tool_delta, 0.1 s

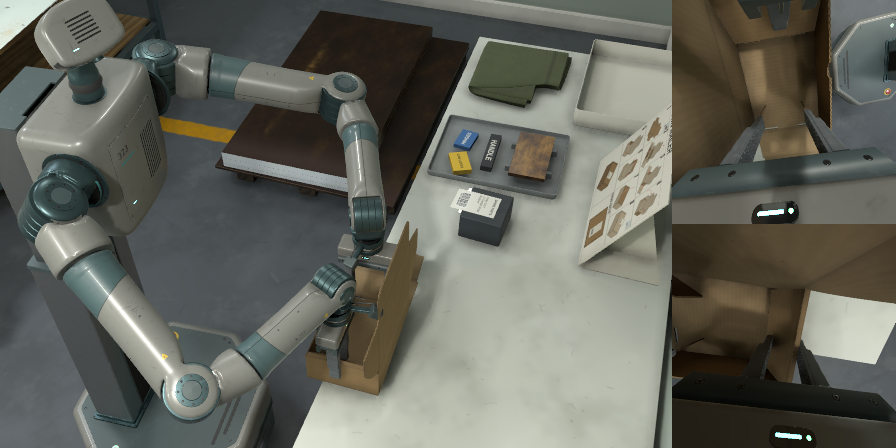R -49 1435 1001, 0 100 -1, -32 -1 -95, 42. L 24 1405 1167, 1 100 0, -95 1 32, 74. Base. Camera 2290, -3 71 71, 100 4 0

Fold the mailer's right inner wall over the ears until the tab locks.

R500505514501499499492 L499502512498500500501 B500500500
